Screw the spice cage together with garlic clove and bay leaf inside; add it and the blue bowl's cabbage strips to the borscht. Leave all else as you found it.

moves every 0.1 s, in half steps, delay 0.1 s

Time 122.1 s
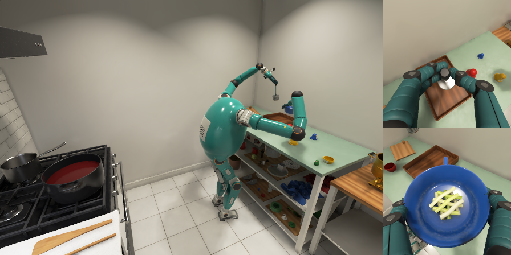C524 R701623600535564568589500454123t500426645i512568646m488564647e659632505 L707589707572567484479500402004t500510644i512493645m488484646e610595739

hold
hold
hold
B500500499
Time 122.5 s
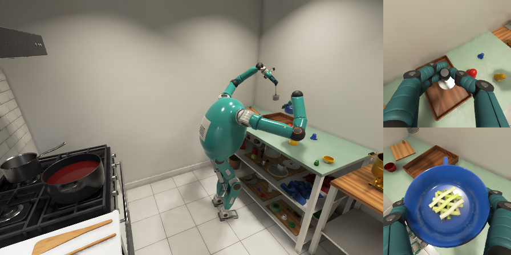C524 R701623600535564568589500454123t500426645i512568646m488564647e659632505 L707589707573567484479500402004t500510644i512493645m488484646e610595739

B500499497
Rt500524506m500468502 Li500509496m500526487 B500498493
B501497488
B501495484
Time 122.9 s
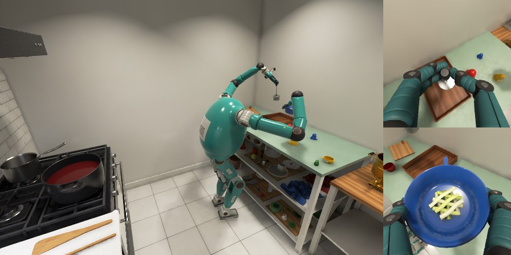C524 R701623598536564568588500452123t500426645i512567646m488564647e658632504 L708589705572567483477500403004t500510644i512493645m488484646e611595739

B501494481
B501493477
B501493473
B501492469
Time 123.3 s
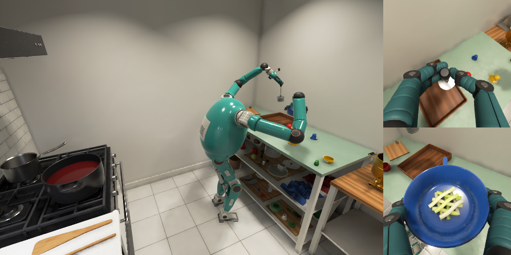C524 R700623587541564565585500447122t500426644i512567647m488564647e653632496 L715589693571567478471500404004t500510644i512493645m488484646e620595734

B502490466
B502489462
B502488459
B502487455
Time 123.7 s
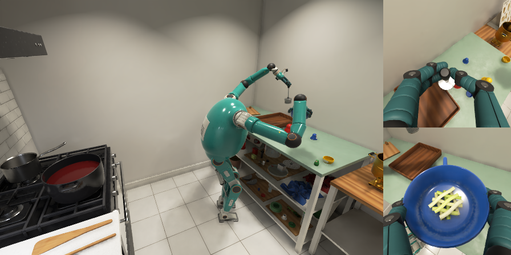C524 R699623569547564560578500438122t500426644i512567647m488564647e642632484 L725589673568567471461500408004t500510644i512493645m488484646e634595724

L497498500 B502486452
B502486449
B502485445
B502484442
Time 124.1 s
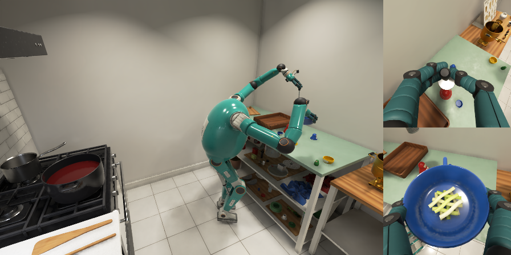C524 R693623544556564553568500427122t500426644i512567647m488564647e625632470 L734589643563567461447500415004t500510644i512493645m488484646e651595708

B502482439
B502482438
Rt500523506i500470503 B502481435
B503481432
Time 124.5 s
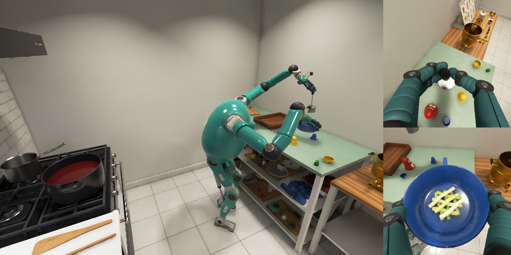C524 R678623511566564540551500414122t500425644i512567647m488563647e593632452 L740590599553567448430500428004t500510644i512493645m488484646e674595677

B503480429
B502479428
B502479425
R496498500 B503478423
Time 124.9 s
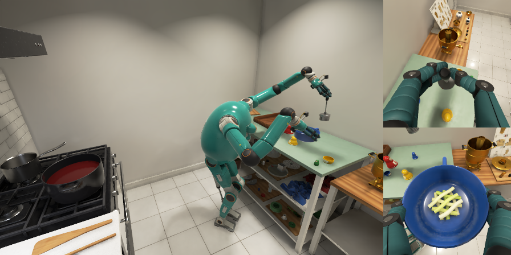C524 R656623481573564524531500405122t500425644i512566647m488563648e560632442 L735590553540567438416500445004t500510644i512493645m488484646e689595644

B503478422
B503477420
Lt500479489i500508497m500527487 B502477418
B502476417
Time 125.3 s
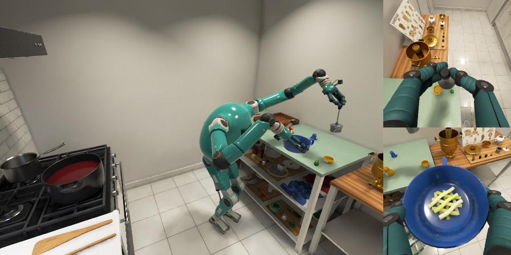C524 R629623457576564508510500400122t500425644i512566647m488563648e531632440 L722590511526567431407500465004t500510644i512493645m488484646e695595615

B503476416
B503476415
B503476415
B503475414
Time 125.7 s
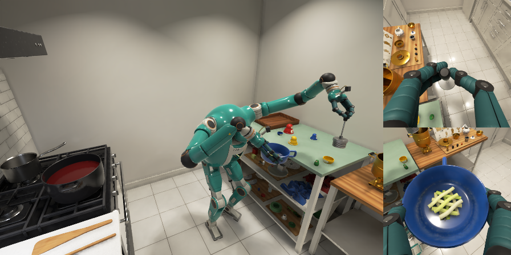C524 R590623437576564488484501401122t500425644i512566647m488563648e491632445 L694590465508567426401500490004t500510644i512493645m488484646e695595573

B502475412
B502475413
B503475414
B503475414
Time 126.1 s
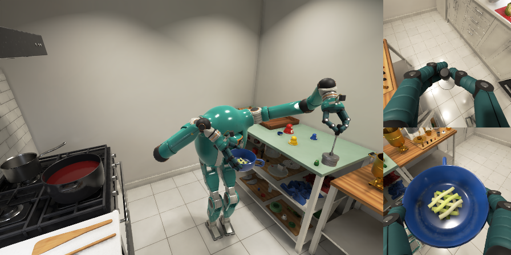C524 R541623428569564466455500410122t500425644i512566647m488563648e445632467 L648589423485567427402500520004t500510644i512493645m488484646e678595521

B503476414
B503476413
B502475414
B502475416
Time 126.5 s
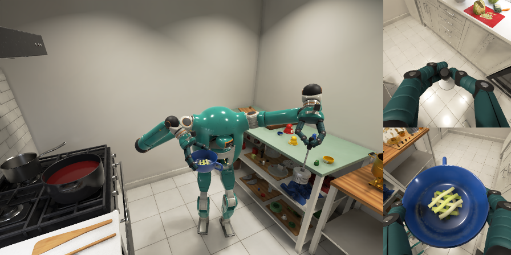C524 R502623430559564451436500423122t500425644i512566647m488563648e421632487 L606590401469567433409500542004t500510644i512493645m488484646e661595493

Lm500527486 B503476416
B503477417
B503477419
B502477420
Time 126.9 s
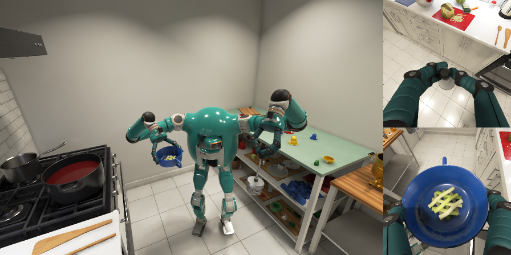C524 R461623443545564438419500442122t500425644i512566647m488563648e397632519 L554590389453567443423500563004t500510644i512493645m488484646e631595464

B502478423
B502478424
B503479427
B503480428
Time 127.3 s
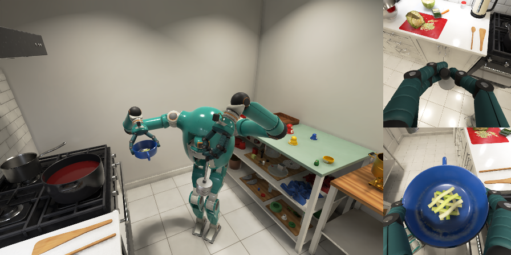C524 R424623467527564428406500465122t500425644i512566647m488563648e381632562 L500589391440567457442500581004t500510644i512493645m488484646e588595442

B503480430
B502481433
B502482436
B502483438
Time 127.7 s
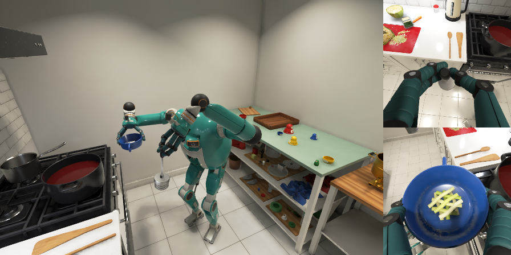C524 R402623489514564424402501483122t500425644i512566647m488563648e377632586 L463590401433567469458500591004t500510644i512493645m488484646e563595435

B502483441
B502484444
B502485448
B502486451
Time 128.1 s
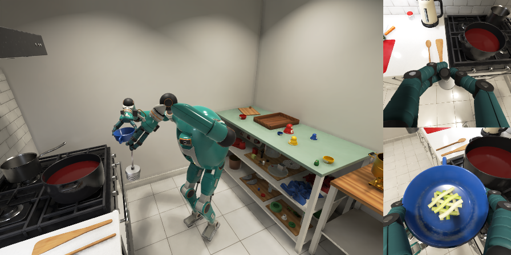C524 R386623514500564423400501500122t500425644i512566647m488563648e378632615 L429589416428567481474500597004t500510644i512493645m488484646e534595432

B502487454
B502488457
B502489460
B502490464
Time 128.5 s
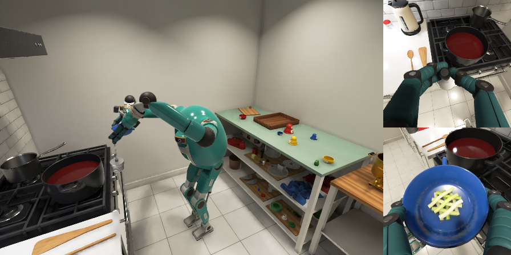C524 R375623537488564424401500516122t500425644i512566647m488563648e384632641 L404589434426567492489500599004t500510644i512493645m488484646e506595434

B502491468
B501492472
Lt500480489m500528485 B501493475
B501494479
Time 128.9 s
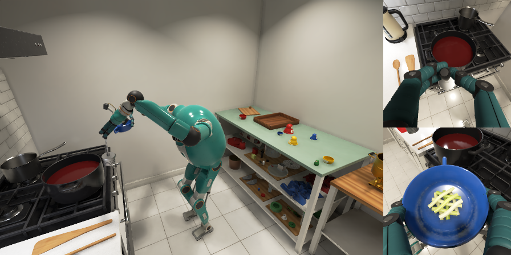C524 R371623550482564425403501523122t500425644i512566647m488563648e388632651 L391590445426567498497500600004t500510644i512493645m488484646e494595436

B501495483
B501496487
B500497491
B500499495
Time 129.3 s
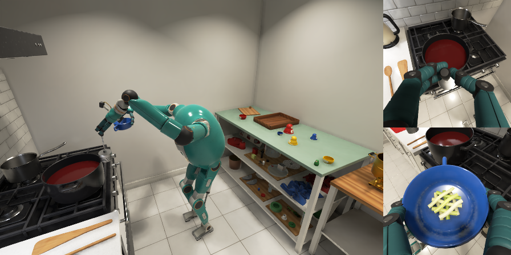C524 R369623558479564426404500528122t500425644i512566647m488563648e391632659 L384589452426567501502500600004t500510644i512493645m488485646e486595439

hold
hold
hold
hold
